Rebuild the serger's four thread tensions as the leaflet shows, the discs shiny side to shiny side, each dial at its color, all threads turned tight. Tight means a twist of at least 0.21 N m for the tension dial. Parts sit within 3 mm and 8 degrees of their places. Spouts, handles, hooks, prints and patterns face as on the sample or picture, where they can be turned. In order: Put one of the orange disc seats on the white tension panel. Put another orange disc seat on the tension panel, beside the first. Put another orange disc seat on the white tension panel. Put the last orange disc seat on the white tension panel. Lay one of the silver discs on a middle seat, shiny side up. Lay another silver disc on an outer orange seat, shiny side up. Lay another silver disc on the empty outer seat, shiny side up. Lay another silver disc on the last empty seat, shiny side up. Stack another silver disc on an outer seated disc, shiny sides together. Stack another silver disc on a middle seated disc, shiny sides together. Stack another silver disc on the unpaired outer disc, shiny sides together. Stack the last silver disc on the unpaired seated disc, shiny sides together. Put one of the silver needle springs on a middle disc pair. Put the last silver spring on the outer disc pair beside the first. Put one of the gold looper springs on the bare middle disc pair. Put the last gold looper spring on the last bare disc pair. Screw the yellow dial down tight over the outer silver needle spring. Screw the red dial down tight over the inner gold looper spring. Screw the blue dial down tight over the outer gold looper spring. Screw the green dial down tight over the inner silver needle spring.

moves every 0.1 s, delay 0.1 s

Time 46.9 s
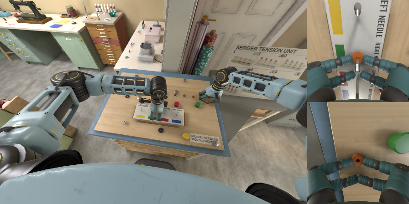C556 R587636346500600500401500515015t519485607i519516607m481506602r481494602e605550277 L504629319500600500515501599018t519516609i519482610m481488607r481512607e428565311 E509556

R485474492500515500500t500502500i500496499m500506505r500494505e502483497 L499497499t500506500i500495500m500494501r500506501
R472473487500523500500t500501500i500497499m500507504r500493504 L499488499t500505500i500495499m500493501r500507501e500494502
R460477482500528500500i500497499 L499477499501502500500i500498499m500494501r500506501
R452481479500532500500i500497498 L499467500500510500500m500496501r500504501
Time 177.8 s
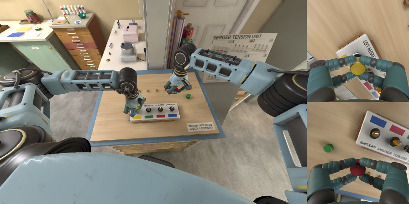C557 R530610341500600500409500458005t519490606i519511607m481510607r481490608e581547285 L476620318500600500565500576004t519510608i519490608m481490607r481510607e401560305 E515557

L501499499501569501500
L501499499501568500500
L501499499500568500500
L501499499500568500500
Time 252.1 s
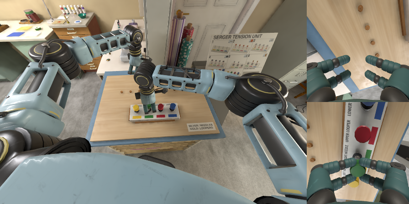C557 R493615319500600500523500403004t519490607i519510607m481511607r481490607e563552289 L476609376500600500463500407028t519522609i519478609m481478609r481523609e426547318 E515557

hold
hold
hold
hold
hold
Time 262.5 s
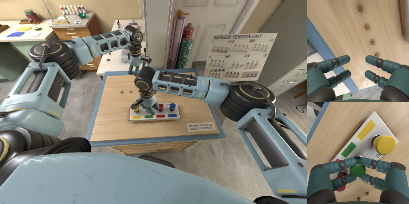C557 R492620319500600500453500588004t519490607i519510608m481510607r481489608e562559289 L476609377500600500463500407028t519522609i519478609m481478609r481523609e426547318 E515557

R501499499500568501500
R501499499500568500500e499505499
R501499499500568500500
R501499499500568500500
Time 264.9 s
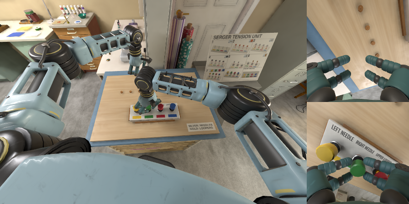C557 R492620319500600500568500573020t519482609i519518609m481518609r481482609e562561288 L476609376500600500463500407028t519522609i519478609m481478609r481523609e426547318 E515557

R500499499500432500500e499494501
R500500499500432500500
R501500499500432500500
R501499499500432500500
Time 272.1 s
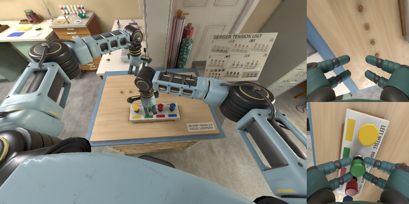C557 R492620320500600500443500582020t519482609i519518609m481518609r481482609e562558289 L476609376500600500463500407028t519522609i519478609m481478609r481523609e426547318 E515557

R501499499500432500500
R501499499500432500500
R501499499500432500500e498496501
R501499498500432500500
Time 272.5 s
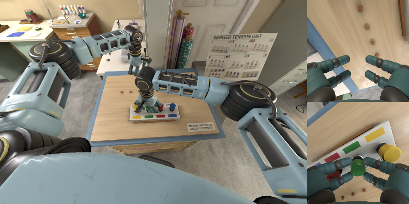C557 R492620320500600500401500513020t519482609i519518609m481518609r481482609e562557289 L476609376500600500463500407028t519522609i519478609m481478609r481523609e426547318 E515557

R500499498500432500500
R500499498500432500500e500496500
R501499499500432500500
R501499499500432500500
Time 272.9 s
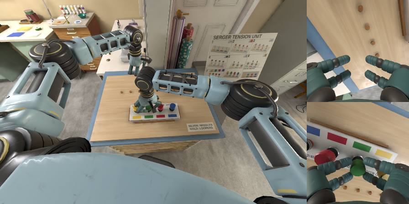C557 R492620319500600500417500444020t519482609i519518609m481518609r481482609e562556289 L476609376500600500463500407028t519522609i519478609m481478609r481523609e426547318 E515557

R501500499501432500500
R500500499501432500500e500496500
R501499498501432500500
R501499498500432500500
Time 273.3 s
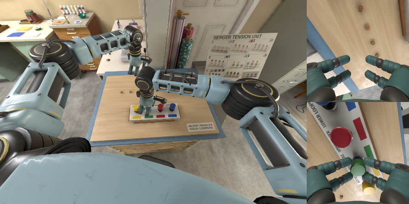C557 R492620319500600500496500400020t519482609i519518609m481518609r481482609e562555289 L476609376500600500463500407028t519522609i519478609m481478609r481523609e426547318 E515557

R501499499500432500500
R501499499500444500500t500505500i500495500m500495500r500505500
R500499499500465500500
R500500498501484500500t500505500i500495500m500495500r500505500
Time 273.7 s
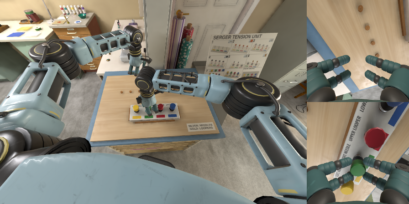C557 R492620319500600500558500418016t519484609i519516609m481516609r481484609e562555289 L476609376500600500463500407028t519522609i519478609m481478609r481523609e426547318 E515557

Rt500505500i500495500m500499500r500505500
Rt500500501i500500499r500505500
R501501499t500503498i500494496m500494496r500505496
R501501499500512500500t500506494i500489491m500488491r500511491e497498501
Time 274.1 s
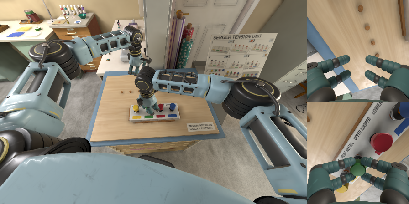C557 R492620319500600501564501423010t519487609i519513609m481514609r481488610e562555289 L476609376500600500463500407028t519522609i519478609m481478609r481523609e426547318 E515557

R501501499500533500500t500508493i500486489m500486489r500512489
R501500499500551500500t500506496i500489493m500490493r500510493
R501499499500560500500m500490493r500510493
R501499499500562500500t500507496i500488492m500488492r500511492e499501500
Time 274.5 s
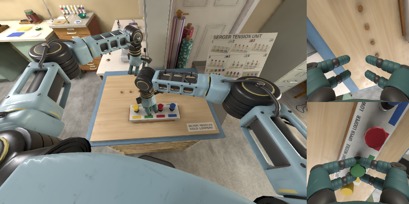C557 R492620319500600500519500402005t519489607i519510607m481510607r481490608e562555289 L476609377500600500463500407028t519522609i519478609m481478609r481523609e426547318 E515557

R501499499500563500500t500508494i500487490m500487490r500513490
R501499499500564501500t500509494r500513489
R501499499500564501500m500486489
R501499499500563500500e499502500
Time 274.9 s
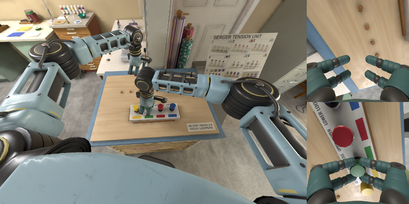C557 R492620319500600500453500411005t519489607i519510608m481510607r481490608e563556289 L476609377500600500463500407028t519522609i519478609m481478609r481523609e426547318 E515557

R501499499500563500500
R501499499500563500500
R501499499500563500500
R501499499500563500500e498502500
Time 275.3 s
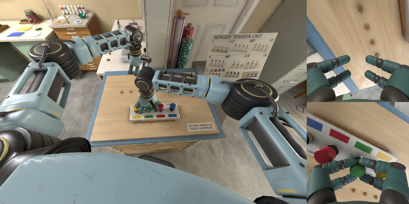C557 R492620319500600500402500478005t519489607i519510608m481510608r481490608e562557289 L476609376500600500463500407028t519522609i519478609m481478609r481523609e426547318 E515557

R501499499500564500500i500486489r500514489
R501499499500564501500
R501499499500563501500
R501499499500563500500e499502500
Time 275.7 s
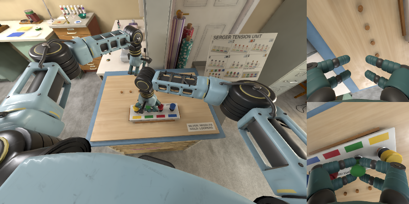C557 R492620320500600500410500545005t519489607i519510608m481510608r481490608e563558289 L476609377500600500463500407028t519522609i519478609m481478609r481523609e426547319 E515557

R501500499500563500500
R501500499500564500500
R501500499500564500500
R501500499500563500500e500504499
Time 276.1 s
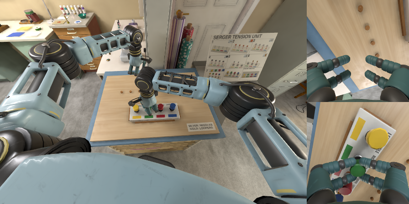C557 R492620320500600500467500594004t519489607i519510608m481510608r481490608e562559289 L476609377500600500463500407028t519522609i519478609m481478609r481523609e426547319 E515557

R500500499500563500500
R500500499501563500500
R500500499501564500500t500507496i500490492m500489492r500510492
R500500499500561500500i500489492r500511492e500504499
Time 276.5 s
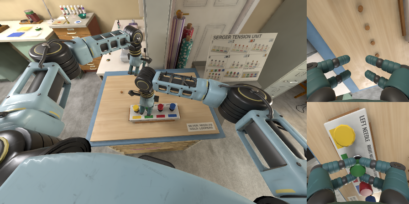C557 R492620320500600500542500591004t519489607i519510608m481510608r481490608e562561288 L476609377500600500463500407028t519522609i519478609m481478609r481523609e426547319 E515557

R500500499500555500500t500508495i500487490m500487490r500512490
R500500499500546500500t500509494i500486489m500486489r500514489
R500500499500538500500
R500500499500527500500
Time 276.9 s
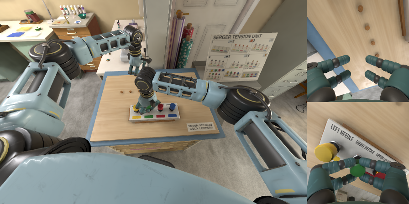C557 R492620320500600500588500548004t519489608i519510608m481510608r481490608e562562288 L476609377500600500463500407028t519522609i519478609m481478609r481523609e426547319 E515557

R500500499500516500500m500486488
hold
hold
hold
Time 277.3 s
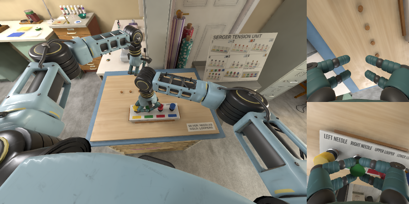C557 R492620320500600500595500531004t519489608i519510608m481510608r481490608e562563288 L476609377500600500463500407028t519522609i519478609m481478609r481523609e426547319 E515557

R500500499500500500500t500507496i500489492m500489492r500510492
Rt500502499i500496498m500496498r500504498
R500500499500500500500t500499500i500501500m500501500r500499500
R500498499t500497500i500503500m500503500r500497500
R501490499t500495500i500505500m500505500r500495500
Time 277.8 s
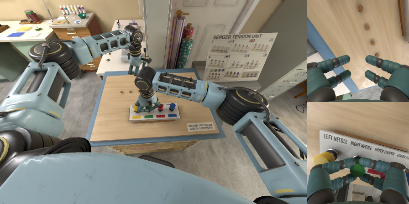C557 R492620320500600500595500531008t519487608i519512608m481512608r481489609e562563288 L476609377500600500463500407028t519522609i519478609m481478609r481523609e426547319 E515557

R501479499500499500500t500486503i500516502m500515502r500483502
R506464499500496500500t500483504i500519503m500519503r500480503
R512455499500493500500t500489503i500513503m500513503r500487503e510477503
R522452499500490500500t500497501i500504501m500505501r500496501
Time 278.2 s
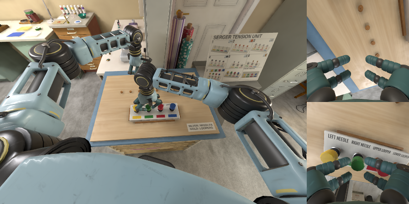C557 R493612319500600500594500534037t519473611i519526611m481526611r481473611e564558288 L476609376500600500463500407028t519522609i519478609m481478609r481523609e426547318 E515557

R529455500500489500500i500501501m500501501
R530465500500491500500
R525475500500494500500
R515487499
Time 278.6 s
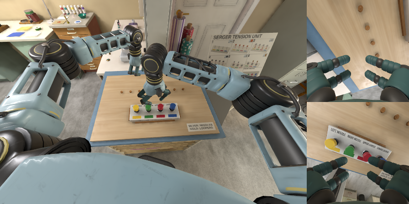C557 R503596320499600501589500545039t519472612i519528612m481528612r481473612e572552288 L476609377500600500463500407028t519522609i519478609m481478609r481523609e426547318 E515557

hold
hold
hold
hold
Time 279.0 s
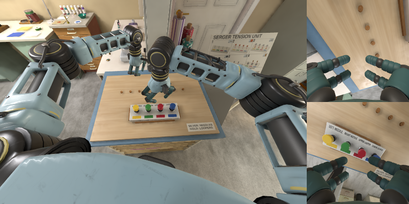C557 R505595320500600500589500546039t519472612i519528612m481528612r481473612e574552288 L476609376500600500463500407028t519522609i519478609m481478609r481523609e426547318 E515557

hold
R501499499500499500500
hold
hold
hold
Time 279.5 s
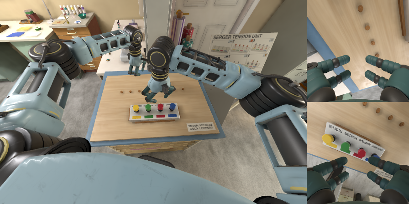C557 R505595320500600500588500547039t519472612i519528612m481528612r481473612e573552288 L476609376500600500463500407028t519522609i519478609m481478609r481523609e426547318 E515557

hold
hold
hold
hold
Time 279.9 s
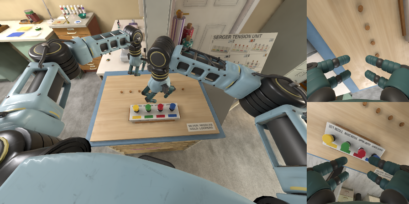C557 R505595320500600500588500547039t519472612i519528612m481528612r481473612e573552288 L476609376500600500463500407028t519522609i519478609m481478609r481523609e426547318 E515557

hold
hold
hold
hold
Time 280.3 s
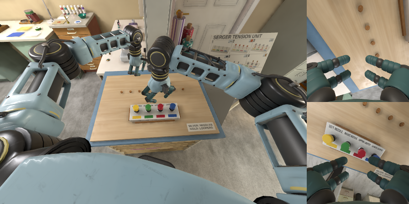C557 R505595320500600500588500547039t519472612i519528612m481528612r481473612e573552288 L476609376500600500463500407028t519522609i519478609m481478609r481523609e426547318 E515557

done
